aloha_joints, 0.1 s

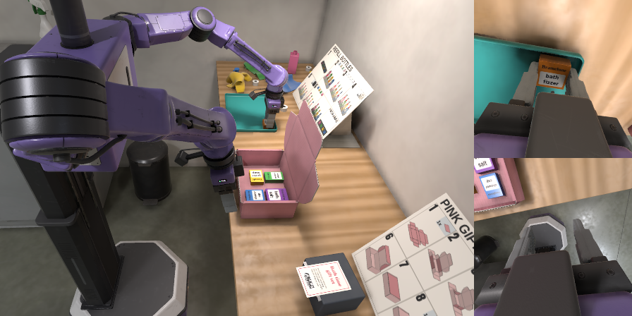R joints 155 42 23 137 86 55 -126, 397 -206 1056, 22 0 -98, 0 -100 0, 60. L joints 93 38 48 59 -45 -69 31, 601 370 880, 0 0 -100, 0 -100 0, 44. Torso joints 845. Base. Camera 341 -711 1632, 10 74 -66, 100 -6 7
[1.625, 0.665, 0.843, 1.029, -0.792, -1.199, 0.543, 0.47, 2.698, 0.732, 0.407, 2.399, 1.498, 0.967, -2.194, 0.64, 0.845, 0.000, 0.000, 0.000]

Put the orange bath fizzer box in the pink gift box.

[1.625, 0.664, 0.841, 1.028, -0.792, -1.198, 0.543, 0.36, 2.698, 0.732, 0.408, 2.399, 1.498, 0.967, -2.195, 0.64, 0.845, 0.000, 0.000, 0.000]
